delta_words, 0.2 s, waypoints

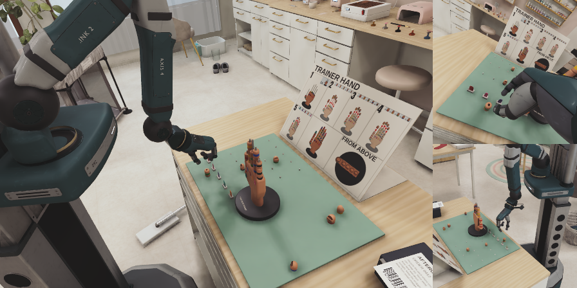R -108 589 738, -6 97 25, 97 0 24, 15, tips 15 26 124, 16 68 125, 7 43 74. Base. Camera 685, -7 58 81, 99 12 0

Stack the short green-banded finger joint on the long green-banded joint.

R left 13 down 15 away 4 tipaway 1 close 1t500500500i500501500m500500500 B500500500
